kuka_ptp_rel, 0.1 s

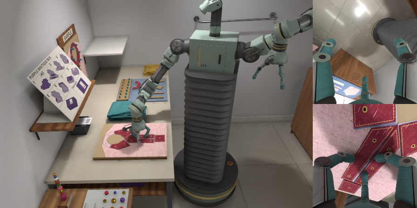R joints 19 33 -12 94 85 -133 -136, 442 -363 33, 0 0 -100, -95 -31 0, 54, tips 0 -34 135, 30 18 136, -30 18 136. L joints -4 127 24 125 -80 99 -78, 308 331 481, 0 0 -100, 0 -100 0, 142, tips 0 82 147, 71 -41 147, -71 -41 147. Torso joints 481. Base. Camera 1513 193 1073, -78 -31 -55, -34 94 -5

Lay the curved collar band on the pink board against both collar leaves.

R: PTP_REL {A1 0.21, A2 0.71, A3 -0.32, A4 0.94, A5 1.70, A6 -1.08, A7 1.58}
R: GRIP(49.1)
R: SET_thumb({thumb_x 0.0, thumb_y 2.2, thumb_z -1.0})
R: SET_index({index_x -3.2, index_y -2.0, index_z -4.3})
R: SET_middle({middle_x 3.0, middle_y -1.9, middle_z -3.5})
